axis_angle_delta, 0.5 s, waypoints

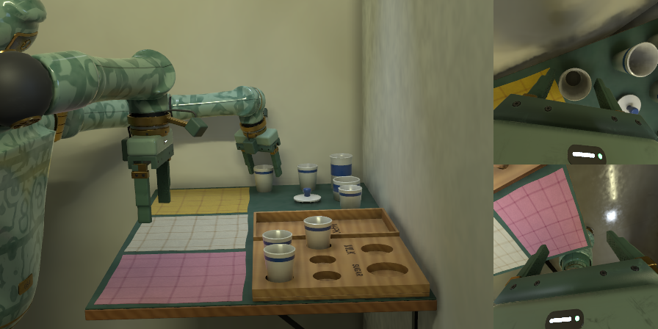R 457 -105 167, 0 0 -100, 0 -100 0, 110. L 550 647 57, 15 31 -94, 90 -43 0, 74. Base. Camera 773 -1188 467, -14 97 -21, 99 14 -4

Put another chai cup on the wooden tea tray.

right position: 0.0 0.0 0.0
left position: 0.2 0.3 -0.9; rotation: 0.68 -0.69 -0.26 0.1
base: 0.0 0.0 0.0
